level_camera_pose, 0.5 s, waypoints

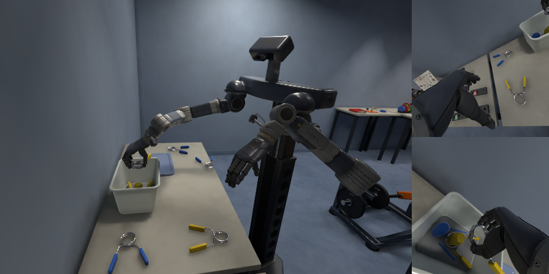R -295 489 896, -2 99 14, -98 0 -18, 49, tips 14 13 124, 21 76 125, 3 78 125, -13 72 122, -28 73 109. L 145 363 624, 0 100 0, 87 0 49, 96, tips 15 12 123, 21 -106 124, 4 -106 125, -13 -107 122, -28 -104 102. Base. Camera 685, 2 35 94, 100 -6 0
R426622474498599514402500482049t500500500i500500500m500500500r500500500l500500500 L536591406500600500587500549096t500500500i500500500m500500500r500500500l500500500 B500500500

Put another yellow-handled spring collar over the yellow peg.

R427640473497599517401500483034t502538489i499478494m501486496r501494499
